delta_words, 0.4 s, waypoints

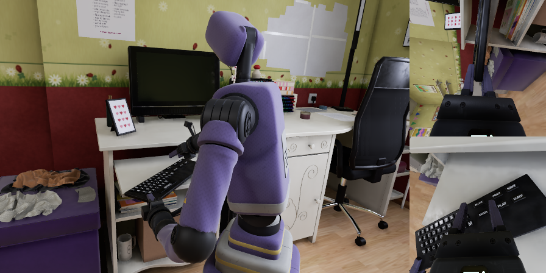R -97 367 1016, -68 58 46, 67 21 72, 40. L -154 436 765, -43 1 90, 1 100 0, 13. Camera 1062, 1 27 96, 100 -6 0

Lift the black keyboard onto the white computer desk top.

R right 7 down 10 near 93 tipnear 16 cw 7 tipleft 24 L left 40 near 53 ccw 1 close 13
